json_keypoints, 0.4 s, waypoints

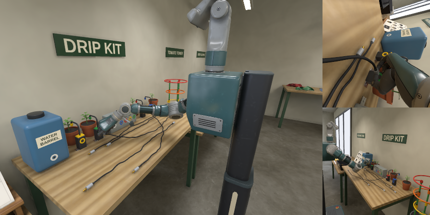R 675 59 44, 61 -1 -79, 2 100 0, 3, tips 17 34 106, 18 59 109, 7 46 63, -11 44 55, -22 42 50. Base. Camera -75 616 513, 48 -82 -31, -86 -51 2
{"arm": {"points": [601.5, 60.4, 138.7, 674.4, 47.4, 43.6, 674.8, 70.2, 43.5], "thumb": [17.4, 34.3, 105.7], "index": [18.1, 58.5, 109.1], "middle": [6.6, 45.7, 62.7], "ring": [-10.6, 43.5, 55.1], "little": [-22.0, 41.9, 50.1]}, "base": [0.0, 0.0, 0.000]}

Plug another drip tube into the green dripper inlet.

{"arm": {"points": [598.6, 64.4, 132.5, 678.5, 49.0, 43.6, 679.7, 69.2, 43.5], "thumb": [18.4, 43.8, 101.4], "index": [20.1, 47.4, 102.9], "middle": [6.7, 44.4, 63.0], "ring": [-10.0, 43.4, 55.5], "little": [-22.3, 42.7, 50.3]}, "base": [0.2, -0.1, -0.001]}
